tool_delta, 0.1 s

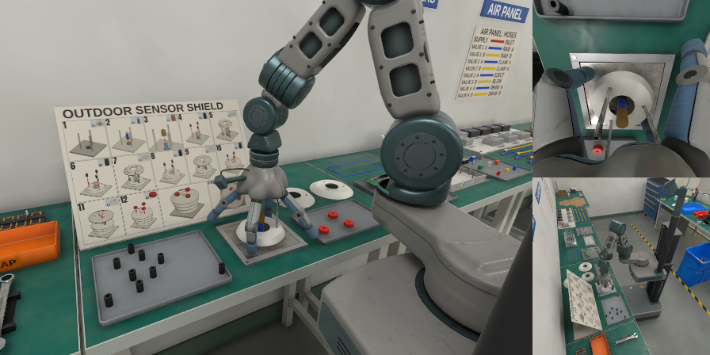R 6 387 603, 0 100 0, 24 0 97, 120, tips 0 -69 157, 117 0 144, 0 69 158, -119 0 142. Base. Camera 411, 2 40 92, 100 -5 0

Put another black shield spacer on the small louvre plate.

R500500494500500500499t500500500i506500495m500500500r495500496 B500500500
